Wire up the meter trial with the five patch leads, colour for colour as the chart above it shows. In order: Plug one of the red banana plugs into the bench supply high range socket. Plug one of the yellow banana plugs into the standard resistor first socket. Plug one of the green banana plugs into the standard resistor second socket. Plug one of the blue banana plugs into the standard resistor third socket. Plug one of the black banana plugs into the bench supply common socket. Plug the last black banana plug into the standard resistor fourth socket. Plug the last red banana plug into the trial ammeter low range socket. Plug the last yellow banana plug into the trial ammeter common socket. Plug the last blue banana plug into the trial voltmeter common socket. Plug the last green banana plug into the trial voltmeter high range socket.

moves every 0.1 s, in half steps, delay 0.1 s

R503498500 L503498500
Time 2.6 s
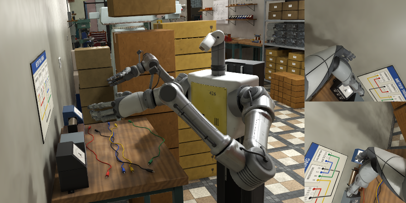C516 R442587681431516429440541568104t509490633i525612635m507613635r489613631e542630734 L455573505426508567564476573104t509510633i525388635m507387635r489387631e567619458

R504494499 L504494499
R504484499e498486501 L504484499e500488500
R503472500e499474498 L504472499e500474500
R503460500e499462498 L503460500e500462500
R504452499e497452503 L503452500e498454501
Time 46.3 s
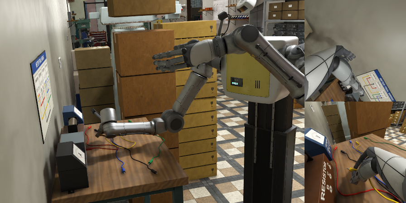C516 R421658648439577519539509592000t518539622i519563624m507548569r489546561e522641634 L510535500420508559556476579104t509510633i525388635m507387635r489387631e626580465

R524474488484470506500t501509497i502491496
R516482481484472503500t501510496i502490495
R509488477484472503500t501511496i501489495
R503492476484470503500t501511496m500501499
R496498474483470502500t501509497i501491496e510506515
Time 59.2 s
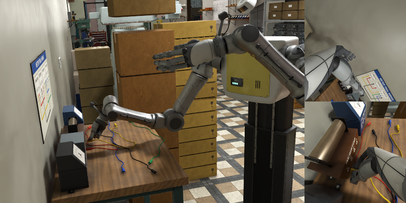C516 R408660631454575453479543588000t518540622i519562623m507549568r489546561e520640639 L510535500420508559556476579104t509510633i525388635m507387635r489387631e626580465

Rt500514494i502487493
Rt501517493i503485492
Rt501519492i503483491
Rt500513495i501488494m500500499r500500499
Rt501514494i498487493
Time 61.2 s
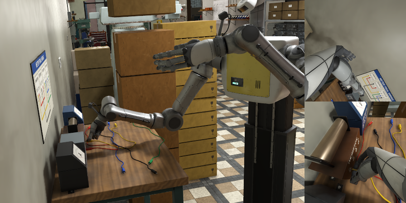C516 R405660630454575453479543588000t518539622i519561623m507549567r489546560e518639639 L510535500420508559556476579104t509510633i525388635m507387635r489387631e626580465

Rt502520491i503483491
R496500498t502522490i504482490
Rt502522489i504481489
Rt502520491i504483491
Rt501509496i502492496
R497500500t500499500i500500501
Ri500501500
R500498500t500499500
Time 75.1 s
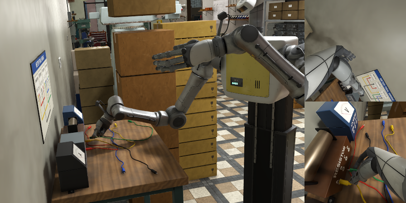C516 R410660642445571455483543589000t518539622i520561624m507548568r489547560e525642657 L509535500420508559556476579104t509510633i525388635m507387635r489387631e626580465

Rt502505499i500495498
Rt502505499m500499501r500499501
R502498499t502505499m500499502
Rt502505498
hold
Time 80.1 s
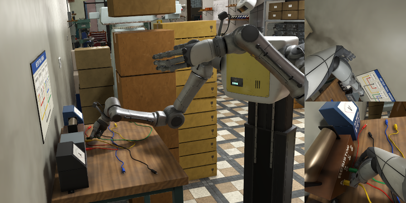C516 R407662640445571456483543589010t517532623i518570624m506546580r489544571e522641655 L510535500420508559556476579104t509510633i525388635m507387635r489387631e626580465

hold
hold
hold
R504496502
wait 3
R502496499t501504500i501496500
Rt501506500i501494500
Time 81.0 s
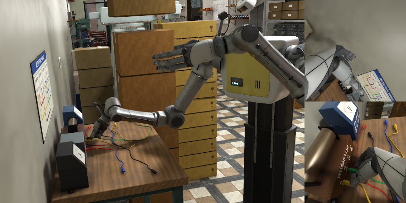C516 R407662640445571456483543589009t517533623i518569624m506546580r489544571e522641655 L510535500420508559556476579104t509510633i525388635m507387635r489387631e626580465

hold
Rt501506500i500494500
Rt500501500i500494500
Rt500502499i500499499
Rt501510496i502491495m500501499r500500499
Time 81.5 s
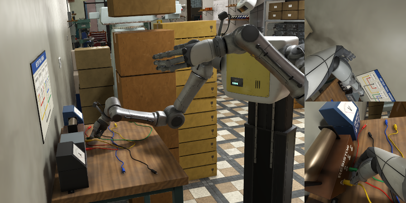C516 R407662640445571456483543589002t517537623i519563625m506546580r489544571e522641655 L510535500420508559556476579104t509510633i525388635m507387635r489387631e626580465

Rt502519492i503483490m500500497r500500497
R500494500t503524490i504478487m500500496
R499492498t502523490r500500497
R496494498t502522491m500500497r500500497
R493496498t502522491m500500497r500500497
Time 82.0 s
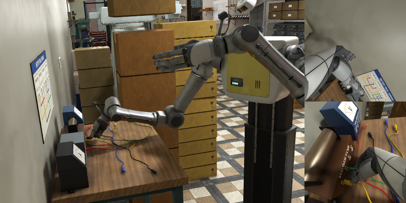C516 R406661640445571456484543589000t518540622i519562623m506547576r489544567e522640654 L510535500420508559556476579104t509510633i525388635m507387635r489387631e626580465

R490496498t502522491m500500497r500500497
R490496498501500502500t502522491m500500497r500501497
R489498496t502522491m500500497r500501497
R486498496t502522491m500500497r500501497
Rt502522490m500501497
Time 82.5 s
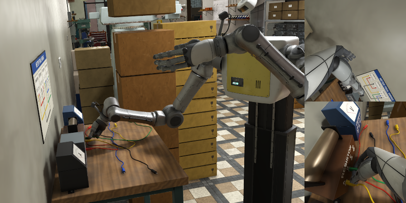C516 R404661639445571456484542589000t518540622i519562623m507547571r489545562e520639654 L510535500420508559556476579104t509510633i525388635m507387635r489387631e626580465

Rt502522491r500501498
Rt502522491m500501498
Rt502522491m500501499r500501499
Rt502521491i504480488
R494498500t501514495i502487493m500500503r500499503
R497498500t499500499i500499498m500498508r500499506
R498498501t499492501i499508501m500497509r500496508
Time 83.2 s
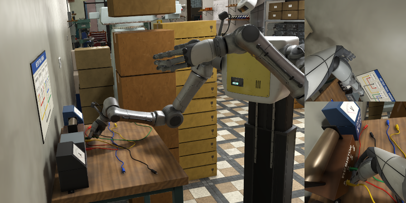C516 R404661639445571456484542589000t518539622i519563623m507547571r489545563e520640654 L510535500420508559556476579104t509510633i525388635m507387635r489387631e626580465

R500498500t499491501i499508501m500500508r500498507
R504496502t499492501i499508501m500501505r500499507
R507492502t500497500i500503500m500500502r500501505
R513478502m500500502r500501504e498498507
R518466503500496500500i500499500
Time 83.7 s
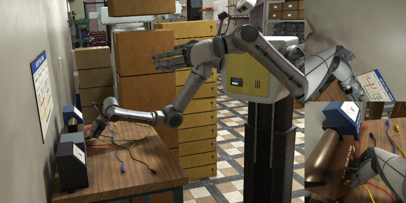C516 R405660639445571456483542589012t516531622i518571624m507546580r489543573e520640654 L510535500420508559556476579104t509510633i525388635m507387635r489387631e626580465

R529464496503484500500r500500499
R538470489507474502500r500500498
R543478479508468503500
R543482468508464503500
R546484455508462503500e525508529
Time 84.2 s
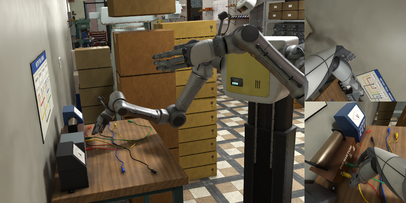C516 R416652634456573448459535584012t516531622i518571624m507547580r489544572e526642661 L510535500420508559556476579104t509510633i525388635m507387635r489387631e626580465

R549486450508464506500e525508526
R551490443508464506500e525508520
R553492433507462505500e523506514
R555492429505462506500e522506510
R555494426505464506500e521508506
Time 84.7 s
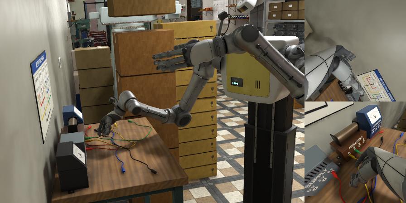C516 R429650618469575441433527569012t516531622i518571624m507547580r489544572e534644667 L510535500420508559556476579104t509510633i525388635m507387635r489387631e626580465

R555498423504464507500e517506504
R554500419504464507500e514506501
R554502419504464507500e510504499
R551502419502464509500
R547504420502462509500
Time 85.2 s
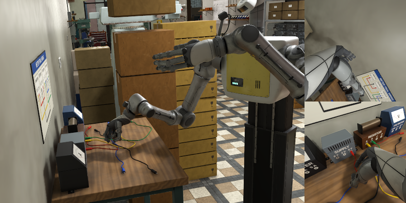C516 R446651594486576437411517541012t516531622i518571624m507547580r489544572e538646667 L510535500420508559556476579104t509510633i525388635m507387635r489387631e626580465

R544506422502462509500
R542510426501464510500
R538512430501464510500e493496504
R534512436499464508500e485492507
R527514442499464508500
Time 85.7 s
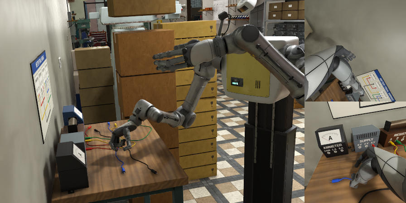C516 R456654576499577436401509512012t516531622i518571624m507547580r489544572e538645668 L510535500420508559556476579104t509510633i525388635m507387635r489387631e626580465

R521516450498464510500
R514518459498464510500
R507524468498466510500
R499526477497470508500
R498516491498482504500
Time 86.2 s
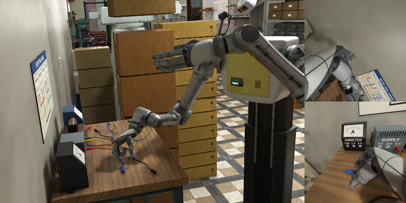C516 R460661565514577438402500479012t516531622i518571624m507547580r489544572e532642671 L510535500420508559556476579104t509510633i525388635m507387635r489387631e626580465

hold
hold
hold
R496512480500498500500
R490526461500496500500
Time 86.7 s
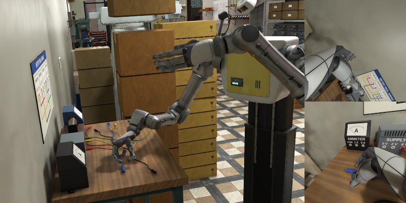C516 R460663562515577438403500476012t516531622i518571624m507547580r489544572e530641671 L510534500420508559556476579104t509510633i525388635m507387635r489387631e626580465

R492528467
R497526484
R502518496
R503510500
R501504502
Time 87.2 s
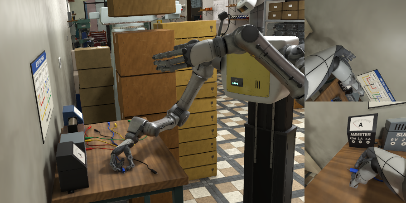C516 R459668559516577438403500476012t516531622i518571624m507547580r489544572e530643666 L510535500420508559556476579104t509510633i525388635m507387635r489387631e626580465

hold
Ri500499500
R501502502
Rt500501501
Ri500498500
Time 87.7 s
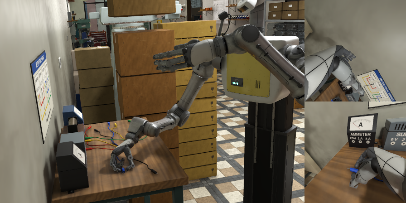C516 R459668559515577438403500476011t516531622i518570624m507547580r489544572e530643666 L510535500420508559556476579104t509510633i525388635m507387635r489387631e626580465

Rt500504501i500495500
Rt501505500
Ri501495500
Rt501505500i501495500
Rt501504500i501495500
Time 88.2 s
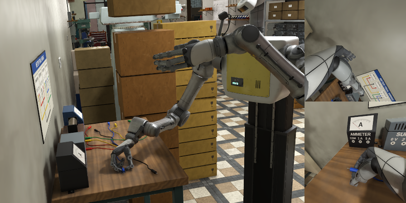C516 R459668559516577438403500476003t517536622i519564624m507547580r489544572e530643666 L510535500420508559556476579104t509510633i525388635m507387635r489387631e626580465

Rt500504500i500495500
Rt500502500i500497499
Rt501506498i501493496m500500497r500500497
Rt501511496i502489494
Rt501511496i502488494m500500496r500500497
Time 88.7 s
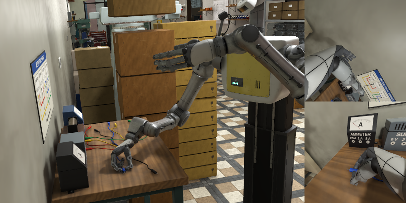C516 R459669559516577438403500476000t518538622i519561623m507547578r489544569e530643666 L510535500420508559556476579104t509510633i525388635m507387635r489387631e626580465

Rt501511497i502489495m500500497r500500497
Rt501511497m500500497r500500497
Rt501511497m500500497r500500497
Rt501511497m500500497r500500497
R501496502
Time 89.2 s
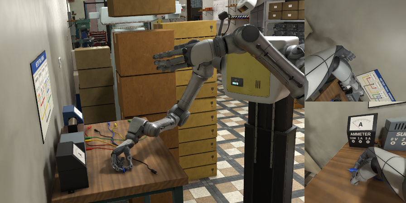C516 R459669559516577438403500476000t518538622i520561624m507547573r489544565e530643666 L510535500420508559556476579104t509510633i525388635m507387635r489387631e626580465

R501480502t501511497m500500497r500501497
R500458503499502498500t501509497i501491496m500500497r500501497
R499438508500514497500t500505498i500494497m500500497
R499428517500524494500i500495498m500501498r500501499e498504486
R495430528501530492500t500505498i501494497r500502499e500504484
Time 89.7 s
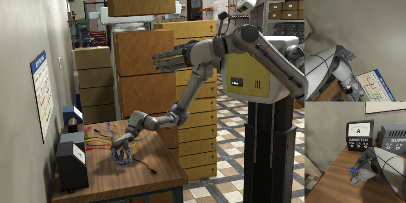C516 R458655561510576436401503488001t518538622i519562624m507547569r489545561e529643665 L510535500420508559556476579104t509510633i525388635m507387635r489387631e626580465

R489438539502534490500t500507498i501493497m500501499e501504483
R485448550502536490500t501508497i502492496e501504486
R482454558501536492500t501509497i502491496e501502492
R479460568501534492500t501510497i502490495m500501500e499500498
R476464576499534490500t501511496i502489494e497498503
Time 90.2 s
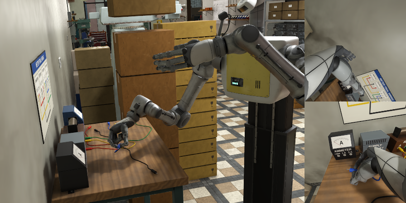C516 R452642576496576435403512520001t518538622i520561624m507549568r489547560e530644663 L510535500420508559556476579104t509510633i525388635m507387635r489387631e626580465

R471470583499536490500t501511496e497498505
R468476588498536491500t501511496e497496508
R466484593498536491500t501511497e498496510
R465488594498536491500t501511497e496496511
R463492595498536491500t501511497e496496511
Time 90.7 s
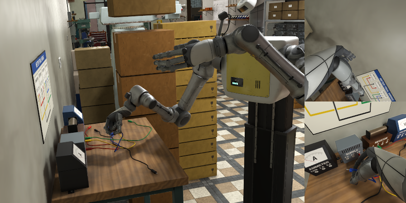C516 R443638598483576437414520547000t518538622i520561624m507549568r489547560e531643667 L510535500420508559556476579104t509510633i525388635m507387635r489387631e626580465

R462498596496536493500t501511496e496496511
R461504595496536493500t501511496e498496510
R461508595496536493500e495496507
R461512592495536494500e495496504
R460516588495536494500e493496501
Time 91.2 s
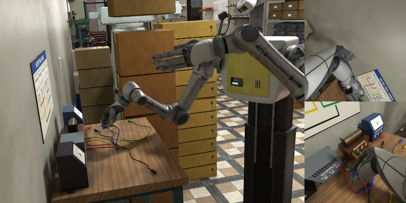C516 R431639623468574441436529571000t518538622i520561624m507549568r489547560e530642670 L510535500420508559556476579104t509510633i525388635m507387635r489387631e626580465

R460520582495536494500e489496496
R460524577493536495500e488496492
R462530570493536495500e488498486
R463534561493536495500e486498481
R462536551493536498500e483498475
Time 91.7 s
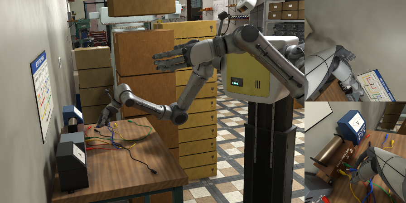C516 R419647644454573449464538585000t518538622i520561624m507549568r489547560e528641668 L510535500420508559556476579104t509510633i525388635m507387635r489387631e626580465

R464542541493534498500e482498473
R462554530494528500500e482498473
R463558519497520500500e482496476
R478538508
hold
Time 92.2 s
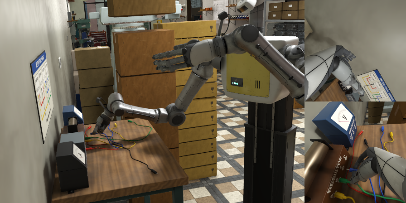C516 R409660651445571456483542589000t518538622i520561624m507549568r489547560e524640663 L509535500420508559556476579104t509510633i525388635m507387635r489387631e626580465

Rt501509497i500491496
R503496500t501506498i500494498m500500499
Rt501505498i500496498m500499500
Ri501494497m500499501r500500501
R496498498t501506498m500500501
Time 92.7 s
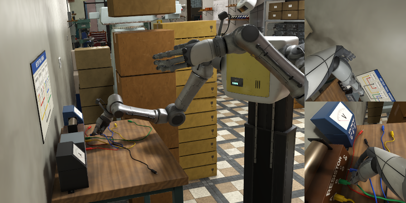C516 R408660651445571456483542589001t518538622i519562624m507548568r489547561e524641663 L510535500420508559556476579104t509510633i525388635m507387635r489387631e626580465

R489496496i501493497r499500500
R489496496m500501499r500500499
R492496497
R493496498
R493496498
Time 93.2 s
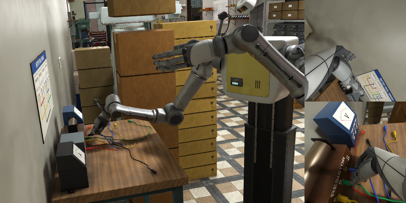C516 R405660650445571456483542589001t518538622i519562624m507549568r489547560e522639661 L510535500420508559556476579104t509510633i525388635m507387635r489387631e626580465

R494498500
R494498500
R496498498
Rt501507497i502492496
Rt501509497i502491495
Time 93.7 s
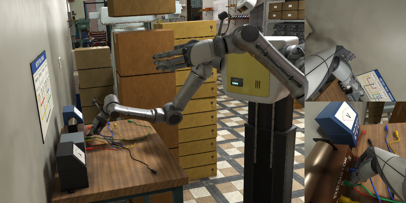C516 R404660650445571456483542589001t518538622i519562624m507549568r489547560e520639661 L510535500420508559556476579104t509510633i525388635m507387635r489387631e626580465

Rt501510497i502489495
Rt501512496i502487494
R499496498t502519493i504482490
R495498497t502522491i504480487
R492498497t502517493i504483490
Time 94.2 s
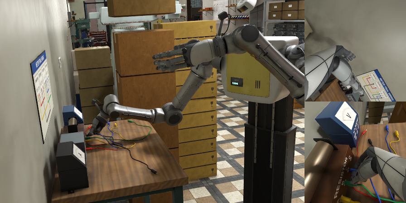C516 R403660650445571456483542589000t518539622i519561623m507549568r489547560e520638661 L510535500420508559556476579104t509510633i525388635m507387635r489387631e626580465

R489498496t501512495i503487493
R486496496t501515494i503486492
R483498496t501517493i503484491
Rt501519492i502482489
Rt502521491i502480488
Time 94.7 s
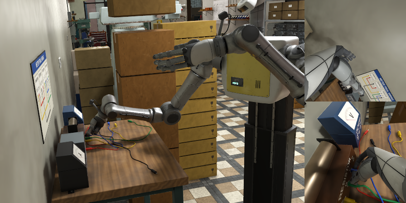C516 R401660649445571456483542589000t518539622i521560623m507549568r489547560e518637660 L510534500420508559556476579104t509510633i525388635m507387635r489387631e626580465

Rt502521491
Rt502521491
R497500497t502519492i503483490
Rt501508497i501493496
R499500498t500499500i501500500
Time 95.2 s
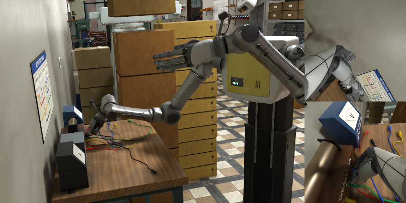C516 R400660649445571456483542589000t518538622i519560623m507549568r489547560e517637660 L510535500420508559556476579104t509510633i525388635m507387635r489387631e626580465

R500500497i501501500
R502500499t500499500
R504498499t500499500i500501500
R506496500t500498500i500502500
R510484502t499494500i499508500m500499502r500499502
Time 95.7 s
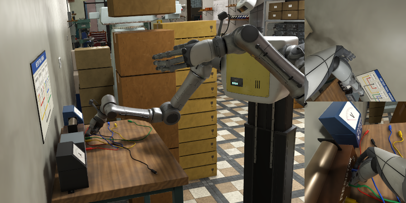C516 R400660649445571456483542589004t517536622i520563623m507549568r489547560e517637660 L509535500420508559556476579104t509510633i525388635m507387635r489387631e626580465

R515466503t499494500i498509500m500498507r500499505
R526462499501490502500t499496500i498506500m500498508r500499506
R536470493504476502500t500499500m500499508r500499506e520506533
R542480485507468502500m500500506r500499505e528508539
R546482476507466502500r500498504e530508535
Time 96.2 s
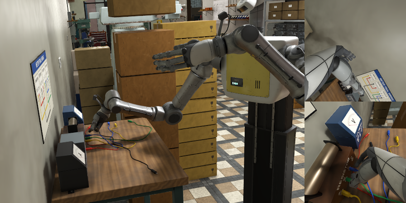C516 R408653648451572451470539587012t516531622i518571623m507547578r489545568e522638666 L510535500420508559556476579104t509510633i525388635m507387635r489387631e626580465

R549486468505464503500i500499501r500499503
R554488459505464503500
R559490452507464505500m500500501
R562490446507464505500
R565492441504464505500e534508524
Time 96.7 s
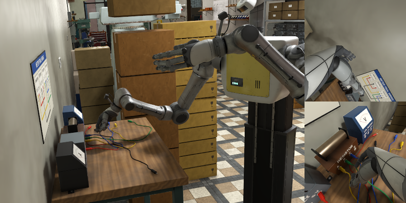C516 R425650634468574441439531573011t516531622i518570624m507547580r489544571e532642673 L510535500420508559556476579104t509510633i525388635m507387635r489387631e626580465

R568492435504464505500e532508522
R570494431504464505500e532508515
R572496427502464506500e530508511
R572498424502464506500e529508509
R572500424502464506500e525506505
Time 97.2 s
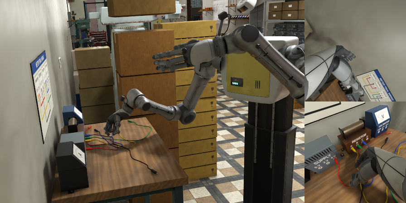C516 R445650615484576437417524550011t516531622i518570624m507547580r489544571e542644677 L510535500420508559556476579104t509510633i525388635m507387635r489387631e626580465

R569500424502464506500e523506502
R569502424501464507500e518506500
R571504423501466507500e516504500
R570504421501466507500
R567504421501464507500
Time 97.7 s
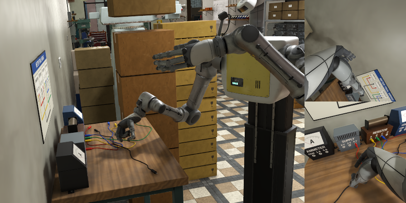C516 R464651594499577436404517522011t516531622i518570624m507547580r489544571e548646677 L510535500420508559556476579104t509510633i525388635m507387635r489387631e626580465

R565506422500464506500
R562508425498464507500
R558510429498464507500
R555510432498464507500e486496499
R550512436498464507500
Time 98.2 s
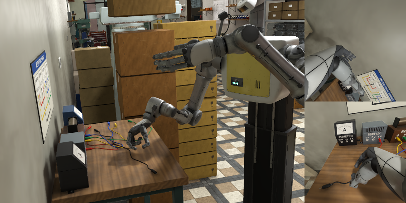C516 R480653576514577437401511492011t516531622i518570624m507547580r489544571e548646676 L510535500420508559556476579104t509510633i525388635m507387635r489387631e626580465

R544514444497464508500
R538514449497464508500
R532514454495464507500
R524516461497464505500
R514520467497466505500
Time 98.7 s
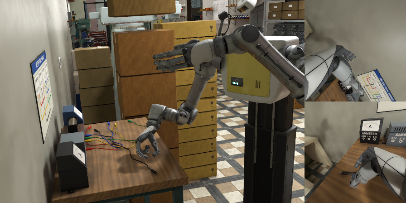C516 R491658562530577444410503456011t516531622i518570624m507547580r489544571e541644677 L510535500420508559556476579104t509510633i525388635m507387635r489387631e626580465

R506524476495468507500
R501516489495478504500
R497504497
R500500500
hold
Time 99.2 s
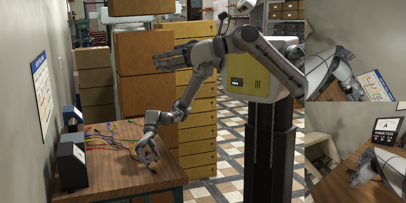C516 R491661559536576446416500445011t516531622i518570624m507547580r489544571e534640678 L510535500420508559556476579104t509510633i525388635m507387635r489387631e626580465

hold
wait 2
R498500501
hold
R501498502
hold
